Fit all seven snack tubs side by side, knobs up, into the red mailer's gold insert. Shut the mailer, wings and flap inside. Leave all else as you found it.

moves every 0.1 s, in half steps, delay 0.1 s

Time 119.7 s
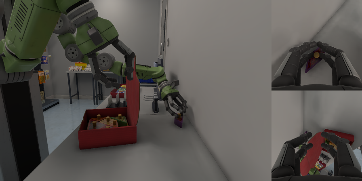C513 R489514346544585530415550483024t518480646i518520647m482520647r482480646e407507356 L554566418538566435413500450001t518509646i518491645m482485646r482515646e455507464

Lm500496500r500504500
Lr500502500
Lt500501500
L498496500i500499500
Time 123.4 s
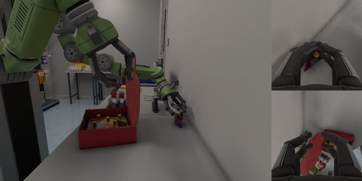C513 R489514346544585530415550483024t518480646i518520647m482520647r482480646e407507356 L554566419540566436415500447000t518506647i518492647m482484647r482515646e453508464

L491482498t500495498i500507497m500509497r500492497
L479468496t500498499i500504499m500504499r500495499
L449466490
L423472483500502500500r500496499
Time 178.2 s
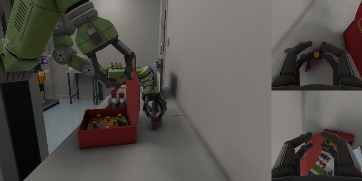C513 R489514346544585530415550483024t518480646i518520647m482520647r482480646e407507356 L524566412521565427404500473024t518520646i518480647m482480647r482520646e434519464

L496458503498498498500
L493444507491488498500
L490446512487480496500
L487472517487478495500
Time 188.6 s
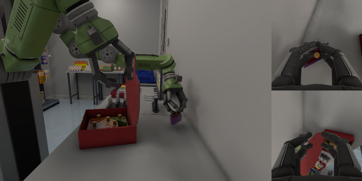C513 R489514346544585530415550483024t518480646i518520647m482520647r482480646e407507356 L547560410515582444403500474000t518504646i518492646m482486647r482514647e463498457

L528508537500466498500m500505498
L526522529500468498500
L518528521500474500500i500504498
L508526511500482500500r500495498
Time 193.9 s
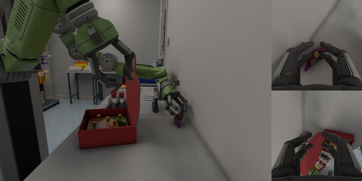C513 R489514346544585530415550483024t518480646i518520647m482520647r482480646e407507356 L554566419531566431409500459015t518515647i518485647m482483646r482517647e459507465

Lt500495500i500506500m500504500r500495500
Lt500495500i500506500m500499500r500500499
Lt500495500i500506500m500499500r500501500
Lt500495500
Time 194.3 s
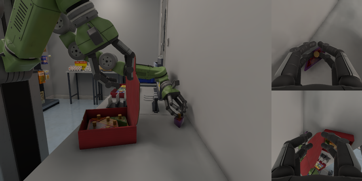C513 R489514346544585530415550483024t518480646i518520647m482520647r482480646e407507356 L554566419531566431409500459001t518509647i518492647m482484647r482515647e459507465

Lt500498498i500505497m500507498r500493498
L498494500t500494497i500509495m500512496r500487496
L491482498t500497498i500506497m500509498r500491498
L483470495
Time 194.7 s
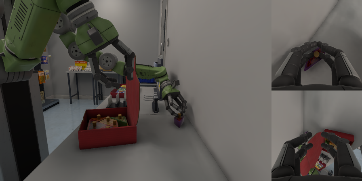C513 R489514346544585530415550483024t518480646i518520647m482520647r482480646e407507356 L553566419531566431409500459000t518507646i518495646m482486647r482513646e459507465

L455470491e453530497
L427476484e428548496
L408486480
L404494476498504500500
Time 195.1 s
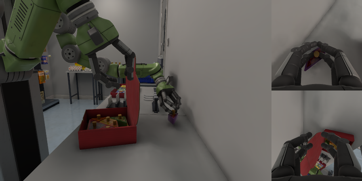C513 R490514346544585530415550483024t518480646i518520647m482520647r482480646e407507356 L543561416532566432409501459000t518507646i518494646m482486647r482513647e449513465

L410506477498512502500
L425516480498520502500i500505498
L451526487500518500500
L475530495500512500500
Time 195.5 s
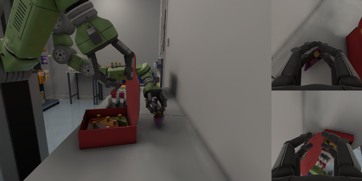C513 R489514346544585530415550483024t518480646i518520647m482520647r482480646e407507356 L527562413527566430406500465000t518507646i518494646m482486647r482513647e434520464

L490520500
L496506501498502500500i500504498
Lt500498499
hold
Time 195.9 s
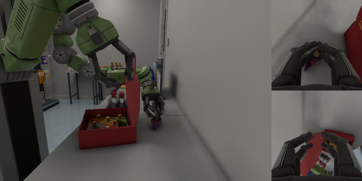C513 R490514346544585530415550483024t518480646i518520647m482520647r482480646e407507356 L524566412523565428405500470000t518507646i518494646m482486647r482513647e433521464

hold
hold
hold
Lt500502499i500499499m500504498r500496498
Lt500509500i500491500m500498499r500502499
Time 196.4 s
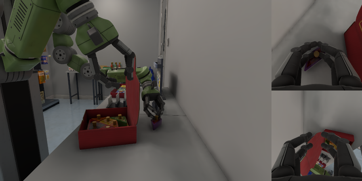C513 R489514346544585530415550483024t518480646i518520647m482520647r482480646e407507356 L524566412523565428405500470000t518507646i518494646m482486647r482513647e433521464

Lt500513500i500486500m500494499r500506499
Li500486501m500494500r500506500
Li500491501m500495500r500506500
Lm500498500r500503500
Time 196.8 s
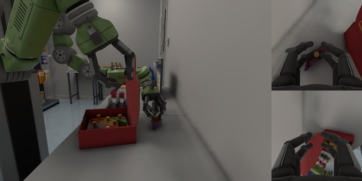C513 R489514346544585530415550483024t518480646i518520647m482520647r482480646e407507356 L524566412523565428405500470022t518520646i518481646m482481646r482519647e433521464

Li500499500r500501500
L498496500
L498482500i500501500
L496466503
L489458508493492497500
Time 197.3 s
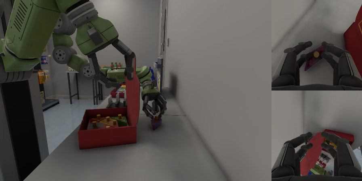C513 R489514346544585530415550483024t518480646i518520647m482520647r482480646e407507356 L524565412523565428405500470025t518520646i518480647m482480646r482520647e433521464

L484458511487484495500
L491468506486480493500
L504480497489482494500
L507504495491486498500
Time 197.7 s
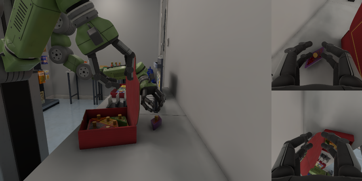C513 R489514346544585530415550483024t518480646i518520647m482520647r482480646e407507356 L523557413532560426408501461024t518520646i518480647m482480646r482520647e426522466

L505520497494488499500
L502518500
L498506500
hold
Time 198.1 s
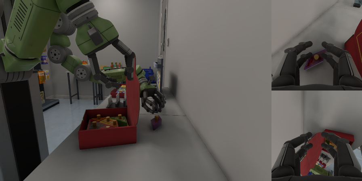C513 R490514346544585530415550483024t518480646i518520647m482520647r482480646e407507356 L524559412538556427411499453024t518520646i518480647m482480646r482520647e423524465

hold
L498512500
L500528498
L500534498500498500500
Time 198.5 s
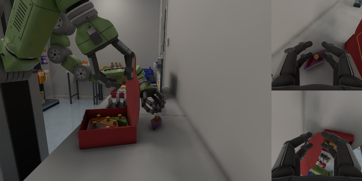C513 R489514346544585530415550483024t518480646i518520647m482520647r482480646e407507356 L524560412538556427411500454024t518520646i518480647m482480646r482520647e423524466

L498528500
L496516501
hold
L498500500
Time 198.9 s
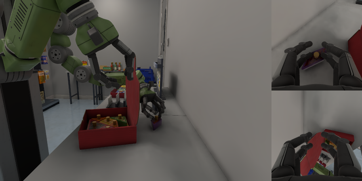C513 R490514346544585530415550483024t518480646i518520647m482520647r482480646e407507356 L524566412539556427412500453024t518520646i518480647m482480646r482520647e423525465

hold
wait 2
Lt500496500i500505500m500505500r500495500
hold
Lt500496500i500505500r500495500
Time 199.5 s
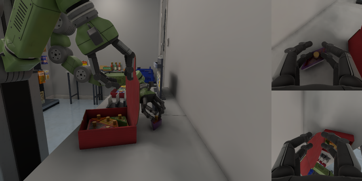C513 R489514346544585530415550483024t518480646i518520647m482520647r482480646e407507356 L524566412539556427412500453023t518520646i518481647m482480646r482520647e423525465

Lt500496500i500506500m500505500r500495500
Lt500496500i500505500m500505500r500495500
Lt500496501i500506500m500501500r500499500
Lt500496501i500506500m500499500
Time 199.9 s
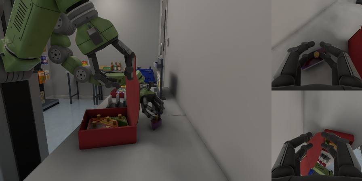C513 R489514346544585530415550483024t518480646i518520647m482520647r482480646e407507356 L524566412539556427412500453011t518514646i518488647m482485647r482515647e423525465

Lt500496500i500506499r500500499
Lt500494499i500505499
Lt500494500i500503500
Lt500495500i500502500
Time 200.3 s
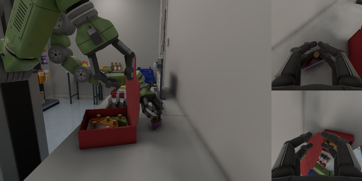C513 R489514346544585530415550483024t518480646i518520647m482520647r482480646e407507356 L524566412539556427412500453000t518509647i518494646m482484647r482515647e423525465

Lt500498499i500504498m500506498r500495499
L500490500500502500500t500498498i500506497m500507498r500494498
L506478499500506500500t500497498i500508497m500509498r500492498
L519470494500512500500t500496498
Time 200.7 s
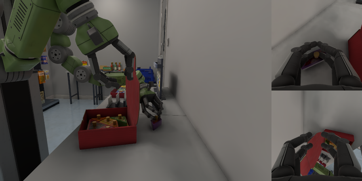C513 R489514346544585530415550483024t518480646i518520647m482520647r482480646e407507356 L524566412539556427412500453000t518507647i518494647m482485647r482514647e423525465

L538476484500522500500m500507498
L551484478500528500500
L556490474500532500500
L553500471500532500500
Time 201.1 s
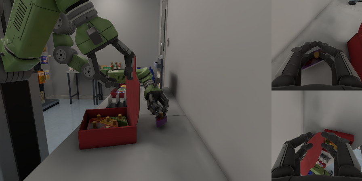C513 R489514346544585530415550483024t518480646i518520647m482520647r482480646e407507356 L531561409528556422406500466000t518507647i518495647m482486647r482514647e437520464

L546508466500530498500i500505498
L533512469502524498500
L519516482502516500500
L507514493502508500500t500497499
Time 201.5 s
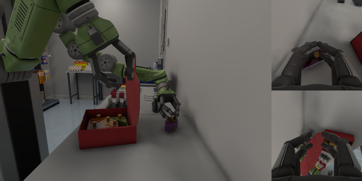C513 R490514346544585530415550483024t518480646i518520647m482520647r482480646e407507356 L540564402510556418401500487000t518507647i518495647m482486647r482514647e460507461

hold
hold
L498496502t500497498
hold
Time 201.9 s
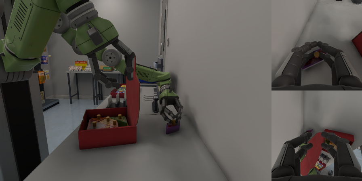C513 R489514346544585530415550483024t518480646i518520647m482520647r482480646e407507356 L541566401507556418400500491000t518508647i518495647m482486647r482514647e465502460

L498498500i500504498
hold
hold
hold
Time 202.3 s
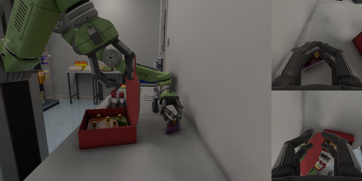C513 R489514346544585530415550483024t518480646i518520647m482520647r482480646e407507356 L542566401507556418400500491000t518508646i518495647m482486647r482514647e465502460

hold
L494494501
hold
Lt500497499
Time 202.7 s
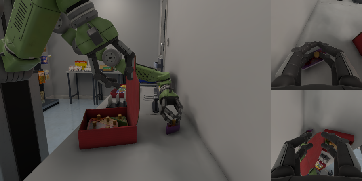C513 R489514346544585530415550483024t518480646i518520647m482520647r482480646e407507356 L542566401508556418400500491000t518508646i518495646m482486647r482514647e465502460

hold
hold
Lt500498499i500503498
Lt500502499i500498499m500504498r500496498
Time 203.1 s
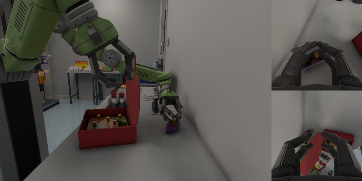C513 R489514346544585530415550483024t518480646i518520647m482520647r482480646e407507356 L541566401508556418400500491000t518508646i518495646m482486647r482514647e465502460

Lt500509500i500489500m500498499r500502499
Lt500513500i500484501m500494500r500505500
Lm500494500r500506500
Lm500495500r500505500
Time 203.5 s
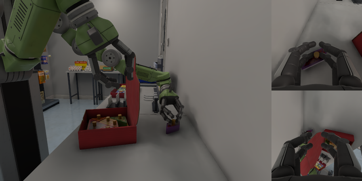C513 R489514346544585530415550483024t518480646i518520647m482520647r482480646e407507356 L541566401508556418400500491012t518516646i518487646m482484647r482516646e465502460

Lm500498500r500502500
hold
L496496503t500499500
L496482503
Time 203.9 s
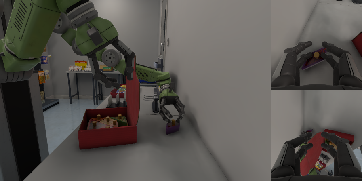C513 R489514346544585530415550483024t518480646i518520647m482520647r482480646e407507356 L541566401508556418400500491027t518521646i518479647m482480647r482520647e465502460

L496468503i500501499
L493458514
L490456522i500501500
L496466509496500499500
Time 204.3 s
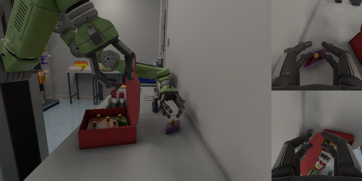C513 R489514346544585530415550483024t518480646i518520647m482520647r482480646e407507356 L541559403508556418400500490025t518520646i518480646m482480647r482520647e462503461

L502482489
L503504483
L502518489502500500500
L497518496
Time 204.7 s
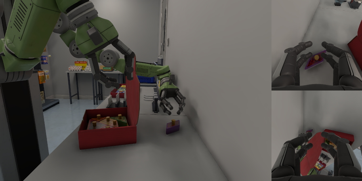C513 R489514346544585530415550483024t518480646i518520647m482520647r482480646e407507356 L542557402508555417400500491025t518520646i518480647m482479647r482520647e462503461

hold
hold
hold
hold
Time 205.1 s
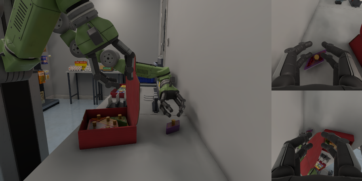C513 R489514346544585530415550483024t518480646i518520647m482520647r482480646e407507356 L542559401508556417400500490024t518520646i518480647m482479647r482520647e462503461

hold
hold
L500500500
hold
hold
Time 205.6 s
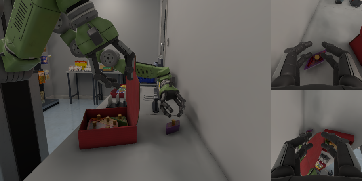C513 R489514346544585530415550483024t518480646i518520647m482520647r482480646e407507356 L542559401508556417400500490024t518520646i518480647m482479647r482520647e463503461

hold
L494512501
L492526502
L492530502
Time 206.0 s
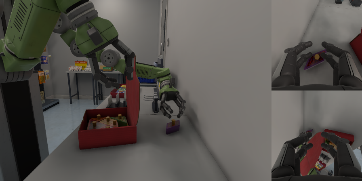C513 R489514346544585530415550483024t518480646i518520647m482520647r482480646e407507356 L542561401508556417400500490024t518520646i518480647m482479647r482520647e463503461

L496526501
L498516500
hold
hold
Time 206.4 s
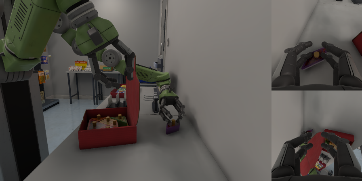C513 R490514346544585530415550483024t518480646i518520647m482520647r482480646e407507356 L541566401508556417400500490024t518520646i518480647m482479647r482520647e465503461

hold
hold
hold
L496496501
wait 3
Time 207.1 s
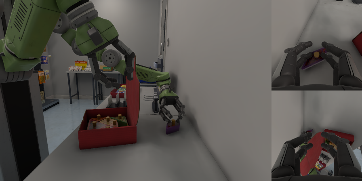C513 R489514346544585530415550483024t518480646i518520647m482520647r482480646e407507356 L541566401508556417400500490024t518520646i518480647m482479647r482520647e464503461

Lt500496500i500506500m500505500r500495500
hold
Lt500496500i500506500m500506500r500495500
Lt500496501i500506500m500506500r500495500
Lt500496501i500506500m500506500r500495500
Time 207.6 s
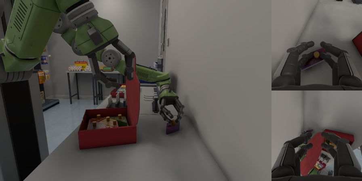C513 R489514346544585530415550483024t518480646i518520647m482520647r482480646e407507356 L541566401508556417400500490015t518516646i518486647m482484647r482516647e464503461

Lt500495500i500506499m500501499r500500499
Lt500494499i500506499m500500499r500500499
Lt500494500i500506500
Lt500495500
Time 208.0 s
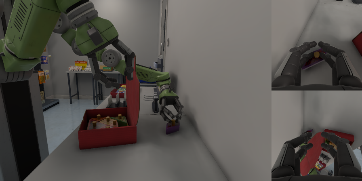C513 R489514346544585530415550483024t518480646i518520647m482520647r482480646e407507356 L541566401508556417400500490002t518510646i518493646m482485647r482516647e464503461

Lt500495500
Lt500498499i500504498m500505499r500495499
Lt500498498i500505497m500507498r500494498
L494490501500498500500t500498498m500506498
L491476504500494500500
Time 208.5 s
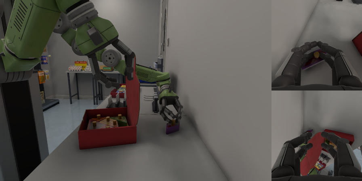C513 R489514346544585530415550483024t518480646i518520647m482520647r482480646e407507356 L541566401508556417400500490000t518507647i518494647m482485647r482515647e464503461

L480470510500488500500e440548508
L464472522500480500500
L449482529498472500500
L443490532498468498500
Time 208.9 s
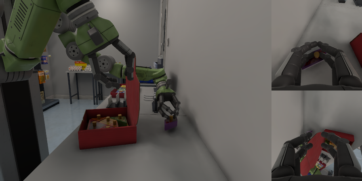C513 R490514346544585530415550483024t518480646i518520647m482520647r482480646e407507356 L538562403515556419402500482000t518508646i518495646m482486647r482515646e452512462

L443500532498468498500
L447512531498470500500
L456520525498476500500
L473526516500484500500
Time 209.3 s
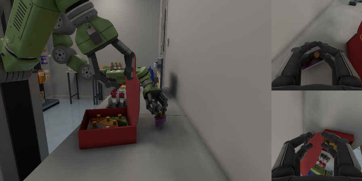C513 R489514346544585530415550483024t518480646i518520647m482520647r482480646e407507356 L527561410534556424409500460000t518508646i518495646m482486647r482515646e429523465

L487524507500492500500
L495514503
hold
hold
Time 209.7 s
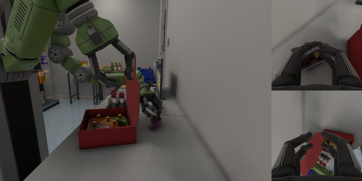C513 R489514346544585530415550483024t518480646i518520647m482520647r482480646e407507356 L524566412540555427412500453000t518508646i518495646m482486647r482515646e422526466

L498498500
hold
hold
hold
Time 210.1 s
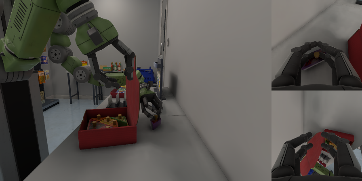C513 R489514346544585530415550483024t518480646i518520647m482520647r482480646e407507356 L524566412539555427412500453000t518508646i518495646m482486647r482515646e422526466

hold
hold
hold
Li500503498
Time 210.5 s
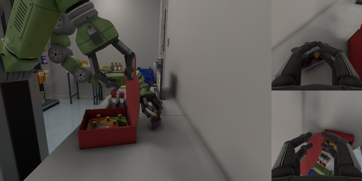C513 R489514346544585530415550483024t518480646i518520647m482520647r482480646e407507356 L524566412539555427412500453000t518508646i518495646m482486647r482515646e422526466

Lt500499499i500502499r500496499
Lt500504499i500496499m500501499r500499499
Lt500510500i500488500m500496500r500503500
Lt500512501i500485501m500494500r500505500
